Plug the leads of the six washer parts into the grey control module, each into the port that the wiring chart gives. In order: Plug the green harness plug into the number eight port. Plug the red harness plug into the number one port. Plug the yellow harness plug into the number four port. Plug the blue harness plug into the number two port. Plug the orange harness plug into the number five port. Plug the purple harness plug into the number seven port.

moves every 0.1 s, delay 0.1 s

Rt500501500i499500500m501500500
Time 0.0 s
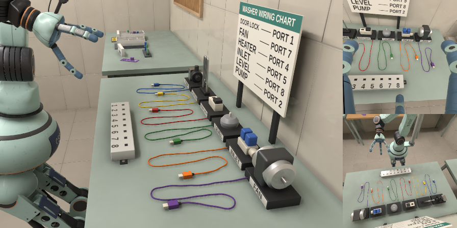C526 R442547447587550505486534407142t500418647i571541647m429541647e366481522

R506501504499498501500t500512500i490494500m510494500
R514501511499496502500
R524502522498493503500t500511499i491495499m509495499
R532503533496490504500t500507499i491495499m509495499
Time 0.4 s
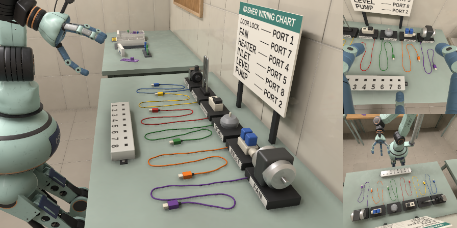C526 R446548451585552508490532406126t500429647i561535647m439535647e364481521

R533504541496488504500t500506500i490495500m510495500
R532504546496487504500t500505500i490494500m510494500
R530503546495485505500t500505500i489494500m511494500
R530502545494482507500t500507500i490494500m510494500
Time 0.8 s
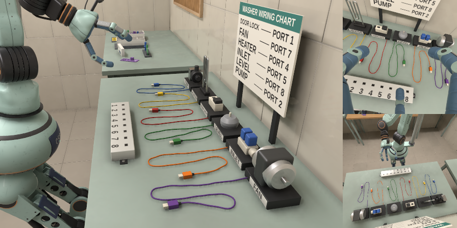C526 R460550469579559520505526403105t500436647i551530647m449530647e353479514

R530503537494479508500t500508500i490494500m510494500
R529504526493478509500t500509500i490494500m510494500
R527506517493477509500t500509500i490494500m510494500
R526509511493477509500t500509500i490494500m510494500
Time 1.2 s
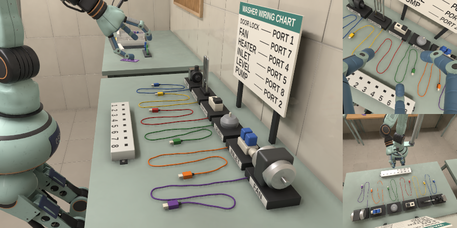C526 R473552485562571535532518407080t500446647i539523647m461523647e358476501

R525512504493477509500t500508500i490494500m510494500
R523514499493477509500t500512500i490494500m510494500
R521516496492478509500t500512500i489494500m511494500
R520519493492478509500t500512500i496497500m504497500
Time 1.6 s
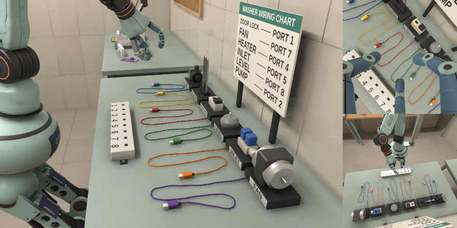C526 R483558486536582544560515422055t500458647i528516647m472516647e380477491

R519521490493478509500t500512500i495497500m505497500
R518523487493478509500t500512500i497498500m503498500
R517526485492478509500t500503499i493496498m507496498
R517528484492477509500t500511495i481490491m518490491
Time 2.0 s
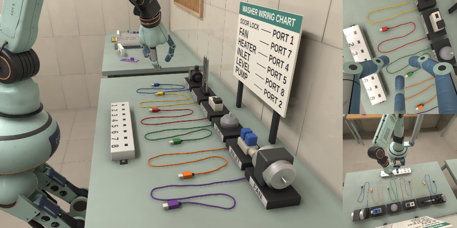C526 R490568482509590542581517445036t500473647i522512647m478512647e401484484

R516529483492478509500t500505499i494497498m506497498
R516531482492478509500t500512497i489494495m511494495
R515532482493478509500t500498503i510506505m490506505
R515534481492478509500
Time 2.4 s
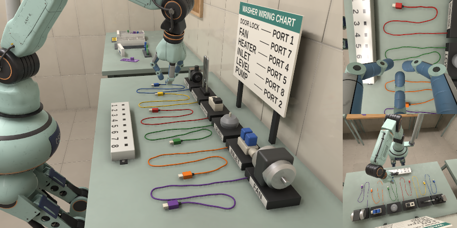C526 R496582474484594530593525473012t500481644i510506642m490506642e422497478

R516536482492478509500
R516537484492478509500
R516540486492478509500
R516542489492477509500i501500500
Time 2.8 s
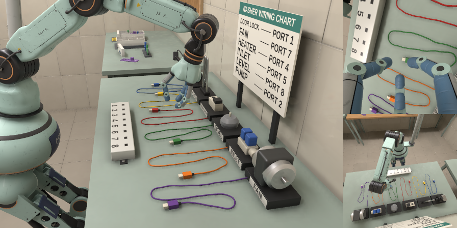C526 R502598466463592511593537502031t500476647i520512647m480512647e439516476

R515541493492479508500
R513539498493481507500
R510532501494485505500
R507523503496490503500
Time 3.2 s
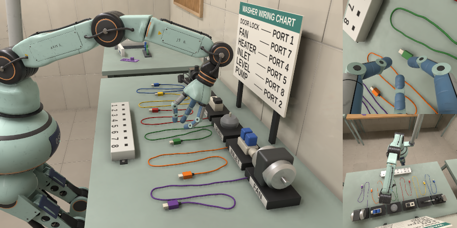C526 R507615462452587489584549525032t500476647i521512647m479512647e451538479

R504514502498494502500
hold
hold
R499501500
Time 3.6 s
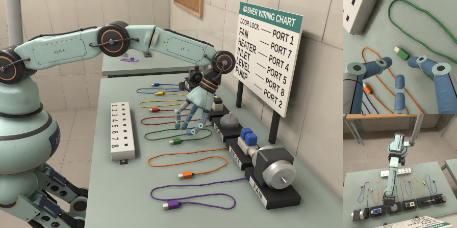C526 R508620463451586483580552529032t500476647i521512647m479512647e454547482

R496506499499501502500
R493512499498502504500
R491514499498502504500
R490514499499501504500
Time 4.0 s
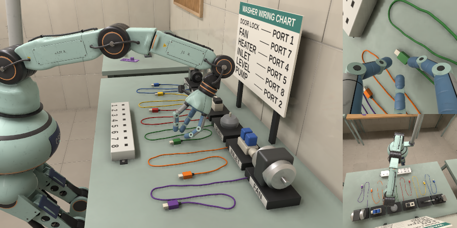C526 R506623463448583482579555527032t500476647i521512647m479512647e454548482

R492514499
R496514499
R499511499
R500508499
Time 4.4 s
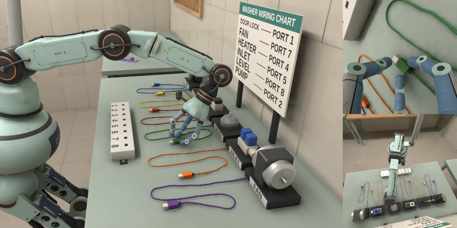C526 R503629462445582482578557526032t500476647i521512647m479512647e455549482

R500504500
hold
Ri500502501
hold
Rt500505500i496500501m504499501
R499503500i496499501
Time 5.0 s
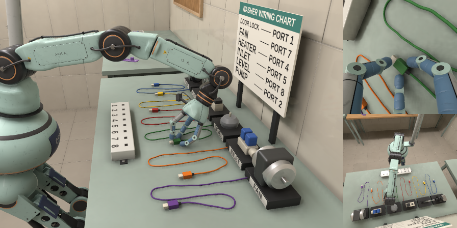C526 R503630462446582482578557526030t500476647i520510646m479511646e455550482

R499504500t500505500i496499500m504499500
R500504499t500505500i495499500m505499500
R500504499t500505500i496499500m505499500
Rt500505500i498501501m502501501
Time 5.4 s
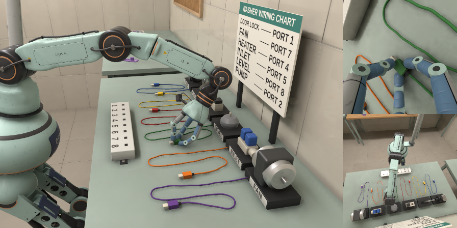C526 R503631462446582482578557526018t500483647i516506646m484507646e455551482

Rt500505500i501503501m499503501
Rt500503499i496501499m504501499
Rt500502498i495500498m505500498
hold
R500502500
R499499500
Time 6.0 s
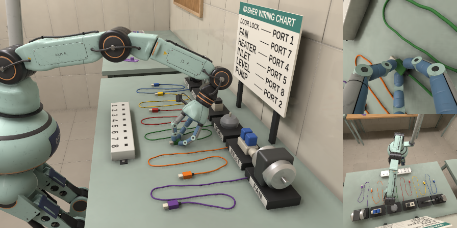C526 R503631462446582482578557526015t500486646i515506646m485506646e455551482

R499493500
R500482500
R500474500
R499482500t500501500
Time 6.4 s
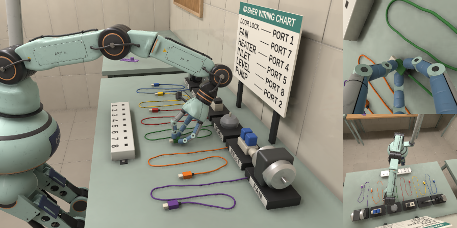C526 R503627462446582482578557526015t500487645i515506646m485507646e454548482

R500494500
hold
hold
R495487498501501496500t500502499i493498498m507498498
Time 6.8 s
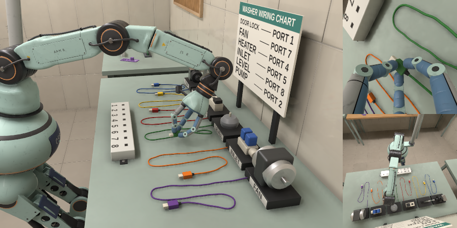C526 R503623462446582482578557526014t500487646i515506646m485507646e454546482

R489472495502501490500t500508496i487495493m514494493
R482460491504501484500t500512493i480491489m520491489
R476455488506502479500t500511494i479491488m520491488
R472460486507502476500t500507496i478491487m521492487
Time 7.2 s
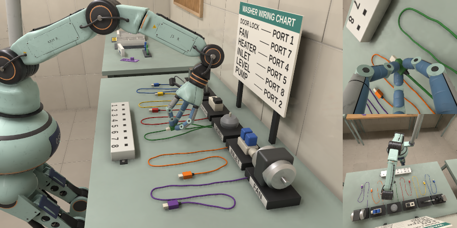C526 R500613460457589485585545527009t500492643i514505646m486505646e445525481

R469472486506502476500i477492486m523492486
R469485485506502477500i476492485m524492485
R469493485507502477500
R468499485507502477500t500505498
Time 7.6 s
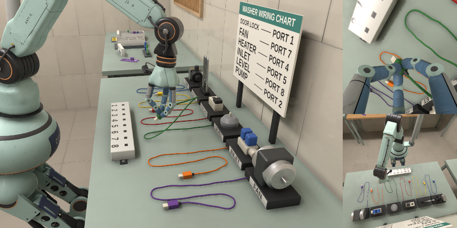C526 R488600454492600495596509526007t500494642i514504645m486504645e419495479

R468502487507502477500m525493485
R469504489506502478500t500504498i475493485
R470506491506502478500
R473507493505501479500
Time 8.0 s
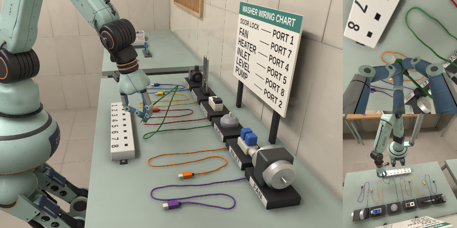C526 R475600448527596505594473522007t500495642i514504645m486505645e400483480

R475508494505501481500m526494484
R476513495505501482500i474494484
R478520495504502482500
R484524495503502485500t500503499
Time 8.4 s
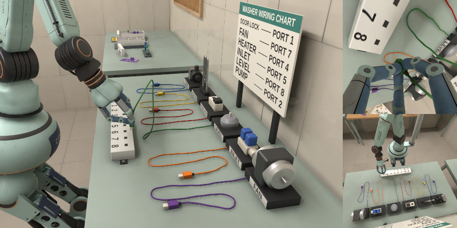C526 R464604446554584511582445516007t500495642i514505645m486505645e394481478

R492523496501501491500i475494485m526494485
R497519498t500502500
R499509500i474494484m526494484
hold
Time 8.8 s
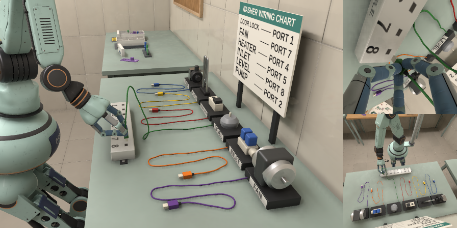C526 R459613444565575512574434513007t500495642i514505645m486505646e400486468

R500500500
Rt500501499i474495484m527495484
hold
R500502500500500501500
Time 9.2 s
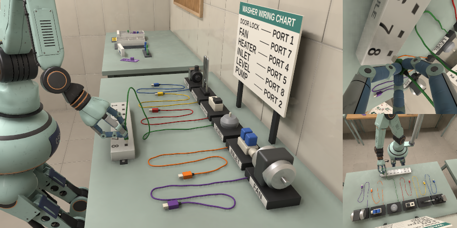C526 R459614444565575512574434513007t500495642i514505645m486505646e401486467

R500504501500501502500t500500501
R500505501
R500506500500500501500i473495484
R500506500
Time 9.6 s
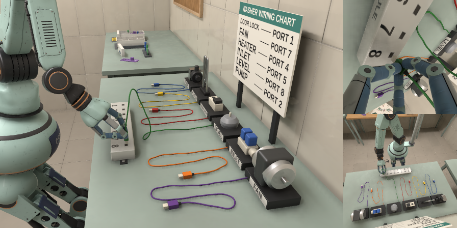C526 R459615444564576511575435512007t500494643i514505645m486505646e401486467

R500505500t500499501
R500505500m527496484
R500506500i473496484
R500506500
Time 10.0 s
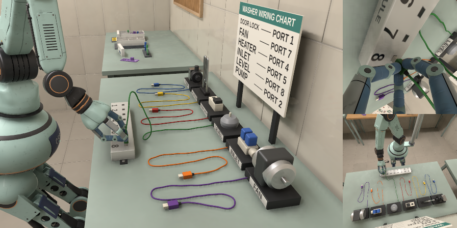C526 R459617444564576511575435513008t500494643i514505645m486505646e403488466

R500507499m527495483
R500507499t500499500
R501507500
R501508500
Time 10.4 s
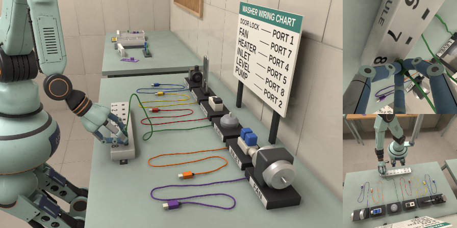C526 R459619444564576512575435513008t500494643i514507645m486507645e405489464

R501508500t500499501i473494484m527494484
R501507500
R501507500
R502508500
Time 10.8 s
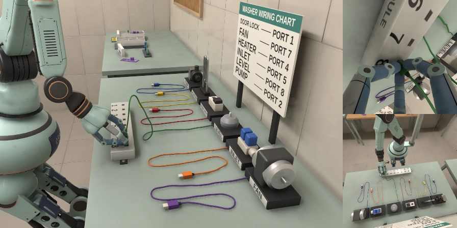C526 R459621444564576512575435513009t500493644i514507645m487507645e406490463

R501500500500500500500t500510493i478488487m521488487
hold
R502502500500500501500t500508494
Rt500507496i477491487m522491487
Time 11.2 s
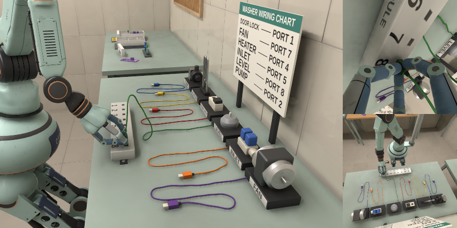C526 R459621444565575512574434513008t500494642i514505645m486505645e405490463

hold
Rt500506497m522492487
hold
R501501500
R501499500i476492487m523492487
hold
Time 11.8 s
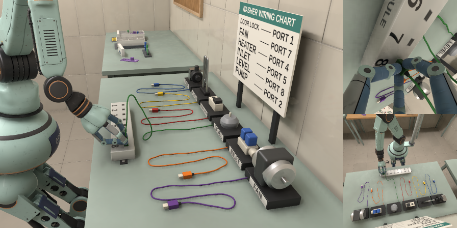C526 R459620444564576512575435513007t500495642i514505645m486505645e405490463

Ri476493486
Rm524493486
Ri475493486
Rt500505497i479491488m520492488
R501499500500500501500t500502498i489497495m510497495
R501499500500500503500t500499500i500501500m499500500
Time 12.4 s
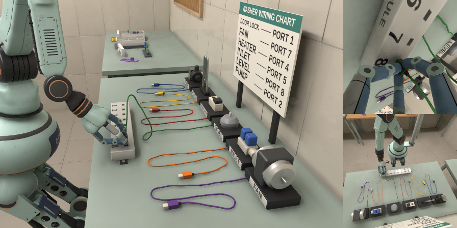C526 R459620444564576512575435513008t500494642i514505645m486505645e405489463

R501498500499500503500t500498500i502502500m498502500
R499496499499500503500t500496500i504503500m497503500
R497491499499500503500t500488502i506506500m494506500
R494486499500500503500t500486503i506507501m494506501
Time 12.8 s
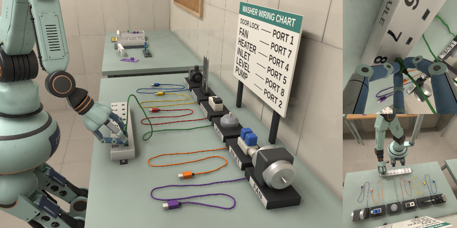C526 R458619444560579511578439513014t500491642i518506645m484506645e404488466

R492470499500500503500t500489503i503505501m497504501
R492452499t500494502i500502501m499502501
R494441500499500503500
R497438501499500504500t500498501
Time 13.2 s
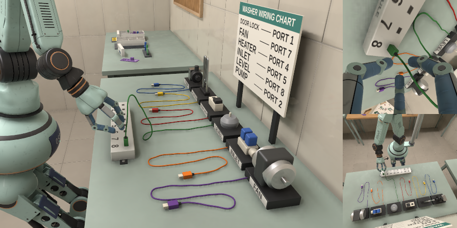C526 R456603444558581510580441513031t500478646i521512646m479511646e392481476

R504438501500499504500
R512441502500499504500
R523453504499500504500
R532470506499500504500
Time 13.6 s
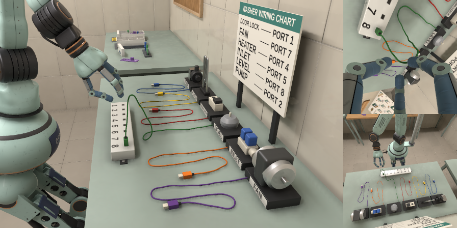C526 R459576444553584509583446515031t500476646i521512647m479511646e377476493

R532486506500499503500
R526496505500499502500
R515500503500500501500
R505501501
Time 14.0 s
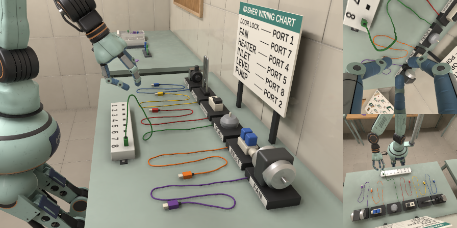C526 R471571446549587509585450516031t500476647i521512647m479511646e379477491

hold
R500500500
hold
B500501500
B500504500
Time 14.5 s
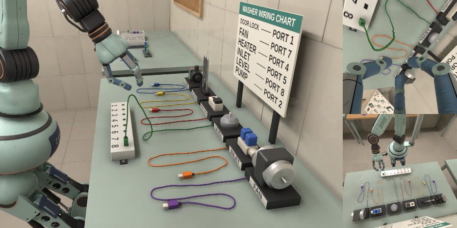C526 R472572447549587509585450515031t500476647i521512647m479511646e380477490

B500509500
B501513500
B501517500
B501521500
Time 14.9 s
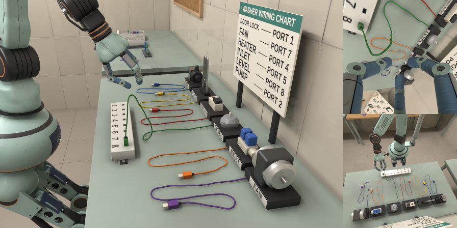C526 R471571451549587509585450515031t500476647i521512647m479511646e379477493

B501523500
B501527500
B501530501
B501532501
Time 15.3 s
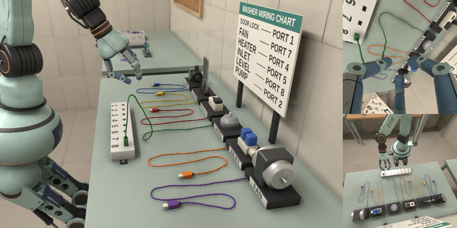C526 R470572461549587509585450515031t500476647i521512647m479511646e378477503

B501534500
B501535500
B501537500
B502538500
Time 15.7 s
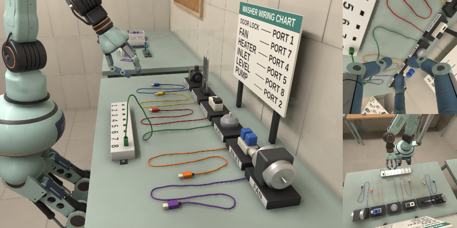C526 R467572476549587509585450515031t500476647i521512647m479511646e376477518

B502538500
B501538501
B501537501
B501536500
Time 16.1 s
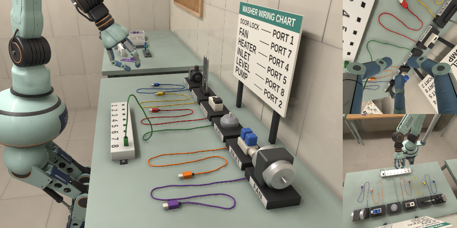C526 R465572493549587509585450516031t500476647i521512647m479511646e373477534

B501534500
B502533500
B502531501
B501528500
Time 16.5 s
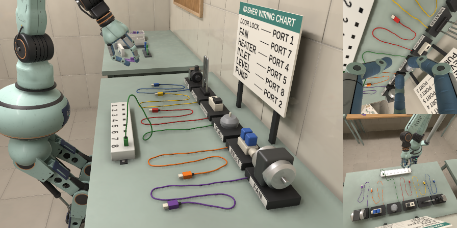C526 R463571508549587509585450516031t500476647i521512647m479511646e371477550

B500524500
B501522500
B501519500
B501514500
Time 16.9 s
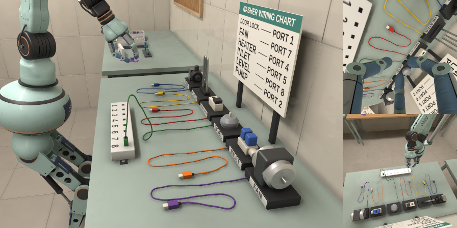C526 R461571519549587509585450516031t500476647i521512647m479511646e369477561

B500510500
B500506500
hold
hold
